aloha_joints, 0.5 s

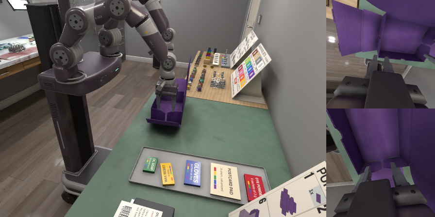R joints -12 31 27 85 1 37 -83, 478 -100 84, 1 1 -100, 100 7 1, 58. L joints -8 15 25 103 12 35 3, 418 113 143, 0 -12 -99, 8 -99 12, 20. Torso joints 689. Base. Camera 662 -918 574, -20 84 -51, 96 26 5
[-0.138, 0.269, 0.442, 1.801, 0.205, 0.618, 0.053, 0.21, -0.207, 0.542, 0.473, 1.480, 0.010, 0.639, -1.445, 0.61, 0.689, 0.000, 0.000, 0.000]

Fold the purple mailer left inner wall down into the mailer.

[0.238, 0.357, 0.433, 1.672, 0.359, 0.752, -0.424, 0.21, -0.205, 0.551, 0.477, 1.476, 0.012, 0.628, -1.449, 0.61, 0.689, 0.000, 0.000, 0.000]
